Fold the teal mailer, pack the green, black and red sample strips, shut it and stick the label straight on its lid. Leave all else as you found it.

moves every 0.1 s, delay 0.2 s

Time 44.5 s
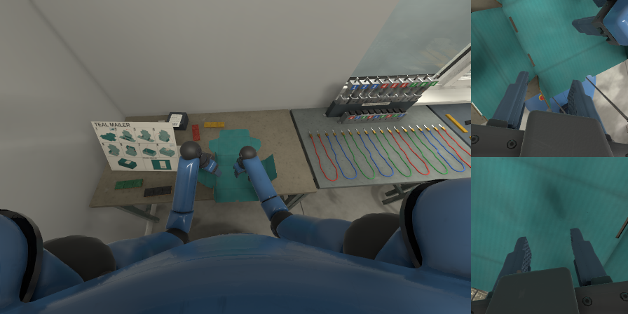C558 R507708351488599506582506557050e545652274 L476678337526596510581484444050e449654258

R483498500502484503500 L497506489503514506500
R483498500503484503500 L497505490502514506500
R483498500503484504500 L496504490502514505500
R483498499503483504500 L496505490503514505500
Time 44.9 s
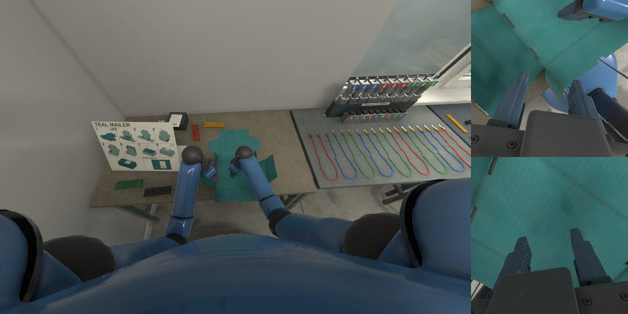C558 R500708351483598506567507574050e543651275 L474680333520597509569492428050e449654255

R484498499503484503500 L497505490503514505500
R491498500502491501500
R497499500 L499500498500502501500
L500500500
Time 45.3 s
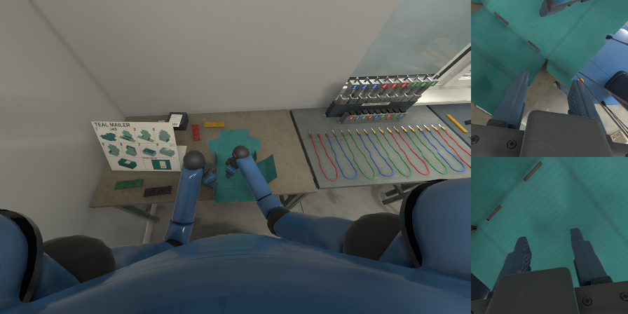C558 R492707351476597506546506589050e542651276 L473683328514599509552500414050e449655250

hold
hold
hold
hold
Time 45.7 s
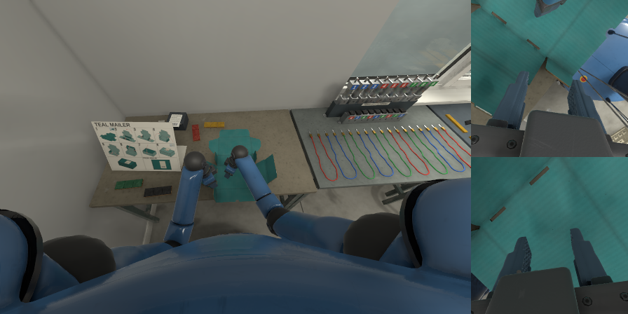C558 R492707351476597506544506590050e542651276 L473683328514599509550501413050e449655250

L499500499
hold
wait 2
R500503500501493502500 L501506496499507502534
R500507500502486503500 L501511492499515504500
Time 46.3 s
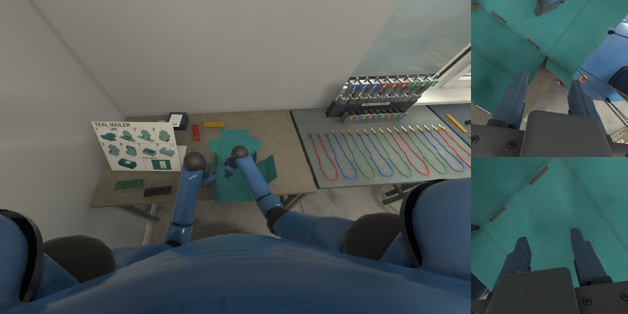C558 R492707351476597506544506589050e542651276 L472683328514599509550501414050e449655250

R501508500502484503500 L500513490498517505500
R500507500503483503500 L500513490498517506500
R500507500503484503500 L501513491498517506500
R500508500503485503500 L501514491498516505500
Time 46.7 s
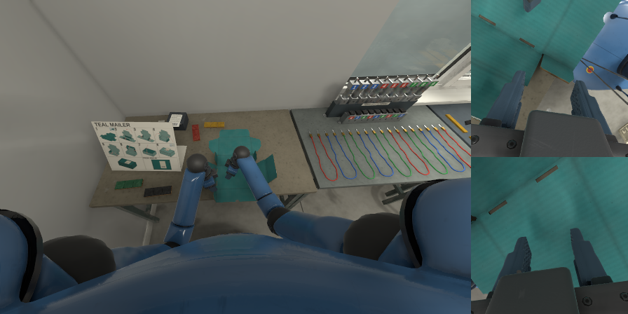C558 R492709351471596503525505597050e542651277 L473687324509600504531501405073e449655248

R500508500503486502500 L500517492499514505500
R500508499502488502500 L500522494499511504500
R500512500501492502500 L500531496499506502500
R500516500501495501500 L500537499
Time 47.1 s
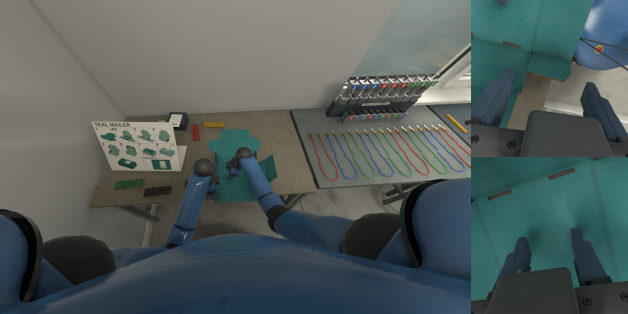C558 R492713351467595500505501600050e543650278 L473693321502600501510501401084e448655247

R500513499 L500527505
L499512513
R501513499 L499503516
L499498515
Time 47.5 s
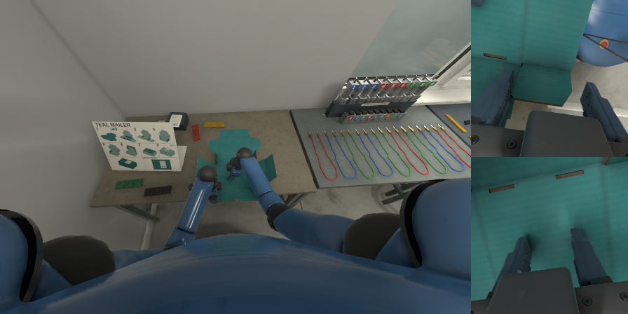C558 R491715353465594499496499600050e542650281 L473707322500600500505500400084e448655247

L500493515
L500488517
L499486520
L499487521
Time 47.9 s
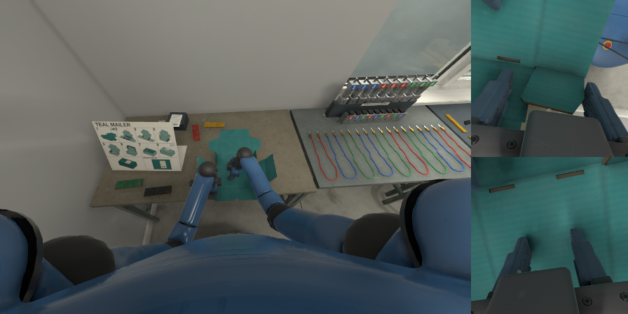C558 R491715353465594499496499600050e542650281 L472706327500600499505499400086e449655252

L499488522
L499490523
L499492524
L499495525
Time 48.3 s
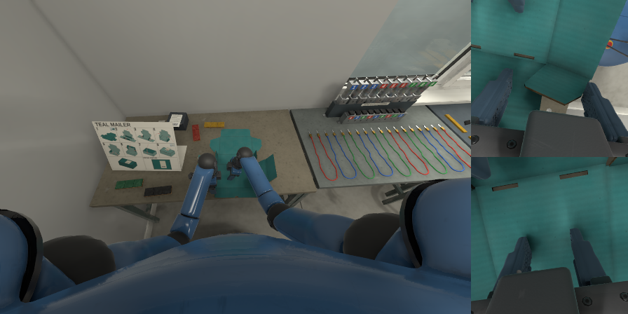C558 R491715353465594499496500600049e542650281 L472700333500600498505498400087e451654259

L499500526
L499503526
L498508525
R500510496 L498511523
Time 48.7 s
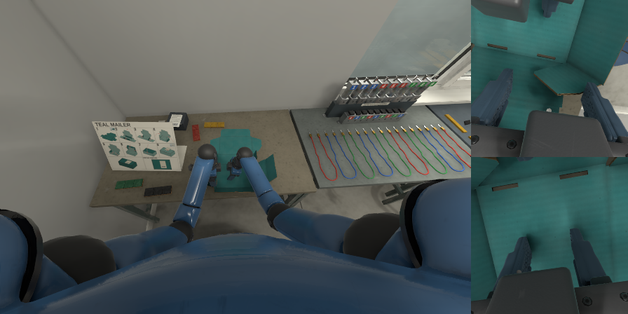C558 R491715353465594499496499600049e542650281 L472697342500600498505498400086e453652267

R499492493499499502500 L499510514
R499470488499499504500 L499508505
R498451489501500505500
R498451485500501504500
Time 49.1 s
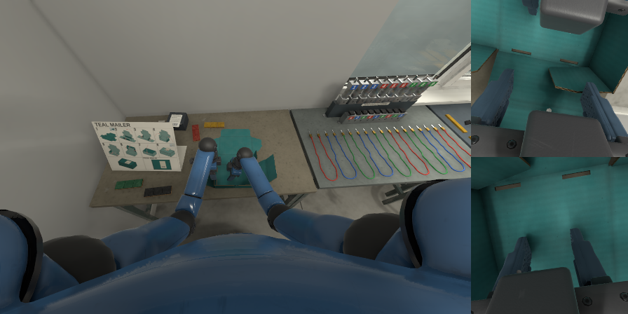C558 R491712350464593497495501600050e544651276 L472698350501600498505498400084e454650273

R498464478500501503500
R499480471499500502500
R501494466
R501507467
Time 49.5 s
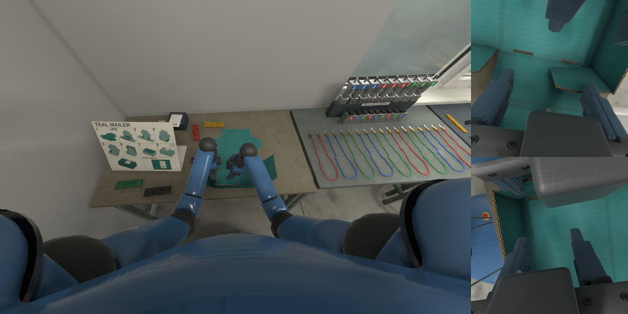C558 R491695344459591499496499600050e546652272 L471698350501600499505499400084e454650274

R500526479500500501500
R500539493
R500528499
R500510501
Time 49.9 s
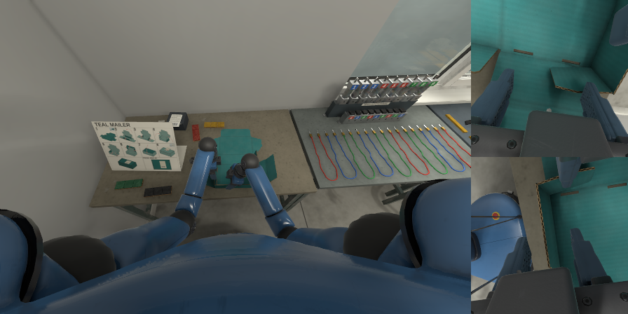C558 R491701331458591498496500600050e550655260 L471698350501600499505499400084e454650274

hold
hold
R500499500500500500460
R500500500500500500460
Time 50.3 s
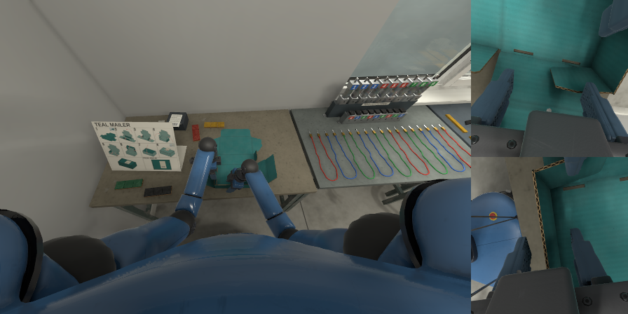C558 R491705331457590498496500600050e550655259 L471698350501600499505499400084e454650273

R500500500500500500460
hold
hold
R500501501500500499462
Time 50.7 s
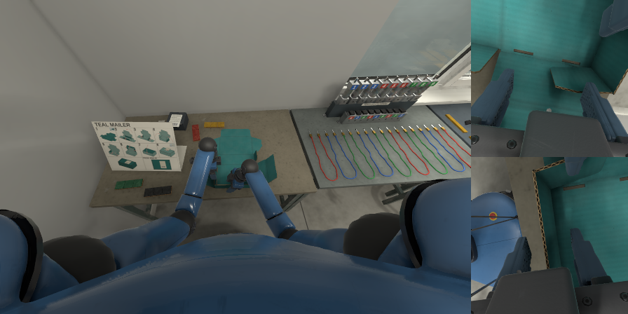C558 R491705331457590498496500600050e550655259 L471698350501600499505499400084e454650274

hold
R500500501500500500500
hold
hold
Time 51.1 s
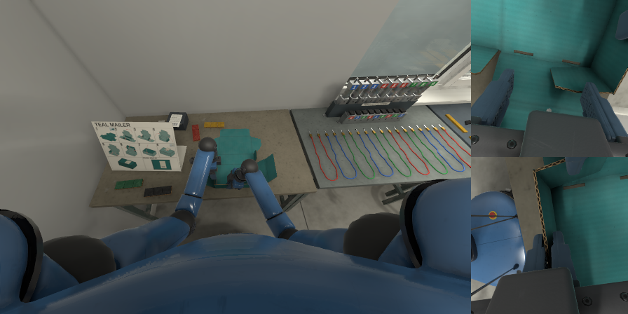C558 R491705331458591498496500600009e550655260 L471698350500600499505499400084e454650273

L500502498
R499504500 L501493500
R499508500 L502484506
R500509499 L501486523
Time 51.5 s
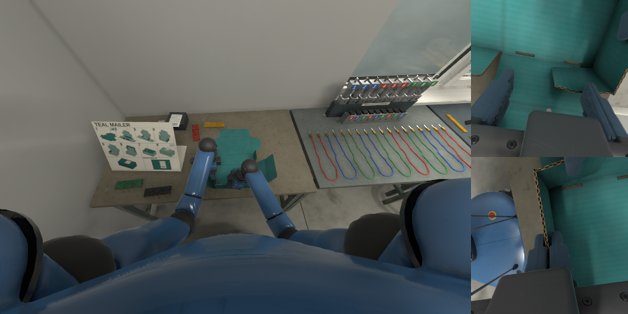C558 R491705331458591499495499600007e550655259 L471698350500600499505499400084e454650273

L498496539
L497500547
L497502547
L497508540
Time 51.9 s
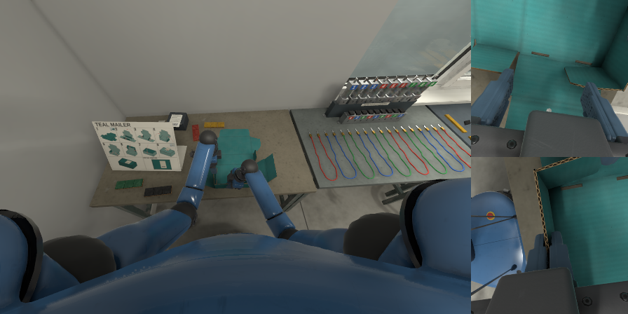C558 R491705332458591500495498600007e550655260 L471694360500600500505500400084e455646283

L497516530
L499529516
L500538505
L500528495
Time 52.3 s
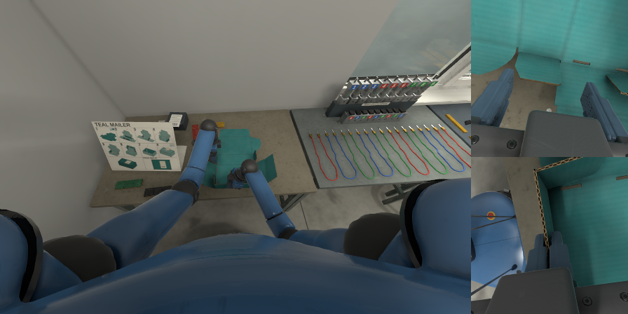C558 R491705331458591499496499600007e550655260 L470697376500600499505499400084e456636298

L501511490
L501503486
L501501482
L501498480
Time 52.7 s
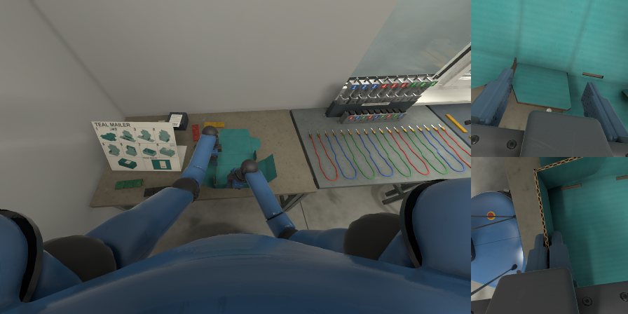C558 R491705331458591499495499600007e550655260 L470707376500600501505501400087e456636298

L500492481
L500490480
L501489479
L501490477495501500500
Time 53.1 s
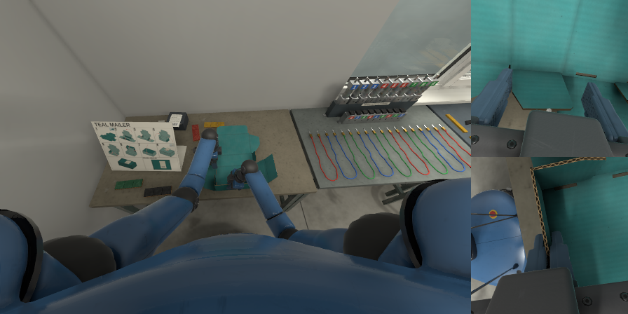C558 R491707330458591497494500600008e550655259 L471705370500600502505502400087e456641291

L500491476493500500500
L500494474492500500500
L501497473492500500500
L501500472493500499500
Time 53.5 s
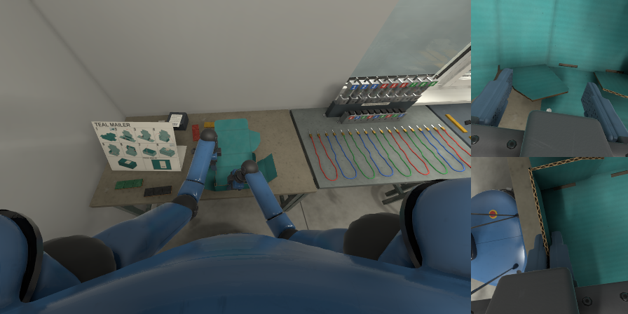C558 R491707330458591497494500600008e550655260 L471698364500600500505500400086e455644286

L501504472494500499500
L500508472
L500511474
L500512483499500500500
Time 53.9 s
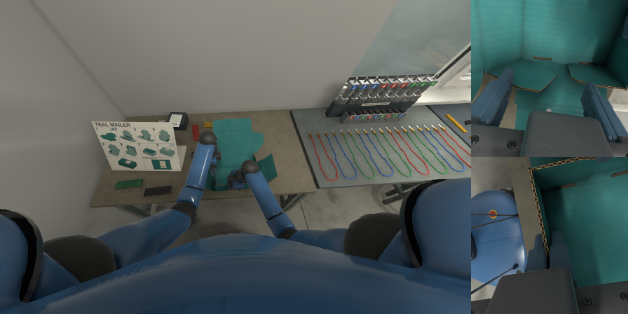C558 R491707330458591497494500600008e550655260 L471696354501600495504495400085e454647280

L500512493502500500500
L500512498503500500500
L499511499502500500500
hold
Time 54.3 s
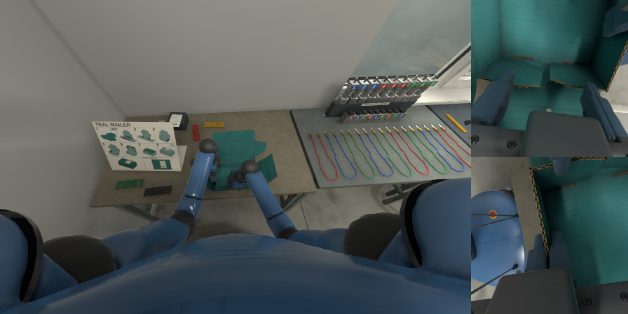C558 R491707331458591498494500600007e550655260 L472698347501600498504498400084e453650272

L499509499
hold
hold
R500502503500502500523
hold
R500501503
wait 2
